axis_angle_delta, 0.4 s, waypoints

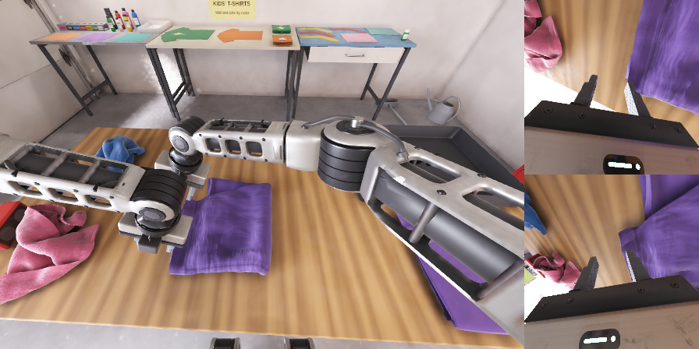R 434 225 95, 2 41 -91, -6 -91 -41, 50. L 294 234 95, 3 41 -91, -6 -91 -41, 50. Base. Head 0 48. Camera 119 0 519, 67 0 -74, 0 -100 0

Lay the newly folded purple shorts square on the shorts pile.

right position: 0.1 -0.7 0.2; rotation: -1.00 0.07 -0.04 0.8
left position: 0.0 -0.8 0.2; rotation: -1.00 0.08 0.02 0.7
base: 0.0 0.0 0.0
